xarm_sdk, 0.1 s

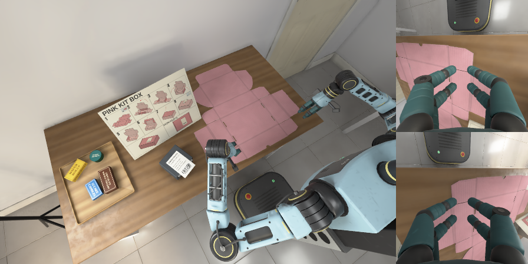R 372 -190 96, 0 42 -91, 0 91 42, 18, tips 19 -17 131, 19 18 131, -19 18 131, -19 -18 131. L 373 272 96, 0 -43 -90, 0 90 -43, 18, tips 19 17 131, 19 -18 131, -19 -18 131, -19 18 131. Base. Camera 225 535 898, 36 -21 -91, -48 -88 1
right.set_servo_cartesian([371.8, -190.3, 95.9, 155.1, -0.2, 179.9])
right.set_gripper_position(140)
right.move_thumb(18.6, -16.6, 130.9)
right.move_index(18.6, 17.9, 131.0)
right.move_middle(-18.6, 17.9, 131.0)
right.move_ring(-18.6, -17.9, 131.0)
left.set_servo_cartesian([372.9, 272.0, 96.3, -154.8, 0.0, -179.8])
left.set_gripper_position(138)
left.move_thumb(18.6, 16.6, 130.9)
left.move_index(18.6, -17.8, 131.0)
left.move_middle(-18.6, -17.8, 131.0)
left.move_ring(-18.6, 17.8, 131.0)
base.move(0.0, 0.0, 0.0)

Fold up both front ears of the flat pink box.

right.set_servo_cartesian([371.5, -189.8, 92.5, 155.1, -0.1, 179.9])
right.set_gripper_position(79)
right.move_thumb(18.6, -11.6, 128.9)
right.move_index(18.6, 9.9, 128.0)
right.move_middle(-18.6, 9.9, 128.0)
right.move_ring(-18.6, -9.9, 128.0)
left.set_servo_cartesian([373.2, 271.7, 92.7, -155.5, 0.1, -179.8])
left.set_gripper_position(77)
left.move_thumb(18.6, 11.6, 128.9)
left.move_index(18.6, -9.8, 128.0)
left.move_middle(-18.6, -9.8, 128.0)
left.move_ring(-18.6, 9.8, 128.0)
base.move(-0.1, 0.1, 0.0)
